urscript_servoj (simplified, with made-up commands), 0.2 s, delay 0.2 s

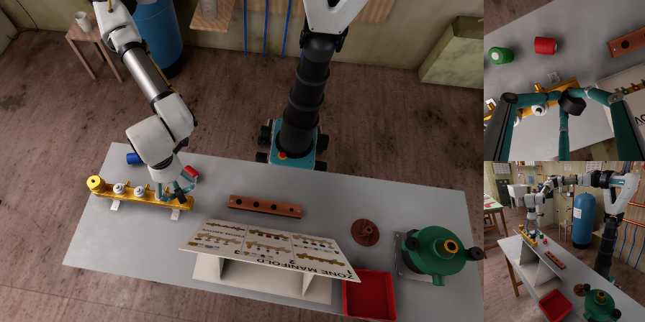R joints 81 61 -97 105 81 -76 7, 547 -359 120, 0 0 -100, 79 61 0, 14, tips 0 -10 197, 13 7 199, -14 7 199. Torso joints 471. Base. Camera 825 -108 947, -44 -9 -89, -18 98 -2
servoj([1.4114, 1.0724, -1.6966, 1.8260, 1.4179, -1.3304, 0.1224])
rq_move(234)
set_thumb([0.000, -0.010, 0.197])
set_index([0.013, 0.007, 0.199])
set_middle([-0.014, 0.007, 0.199])
set_torso([0.471])
set_base([0.000, 0.000, 0.0000])

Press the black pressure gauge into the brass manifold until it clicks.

servoj([1.4009, 1.0712, -1.6848, 1.8355, 1.4125, -1.3360, 0.4883])
rq_move(204)
set_thumb([0.000, 0.014, 0.187])
set_index([-0.027, -0.014, 0.178])
set_middle([0.025, -0.013, 0.179])
set_base([0.000, 0.000, 0.0001])
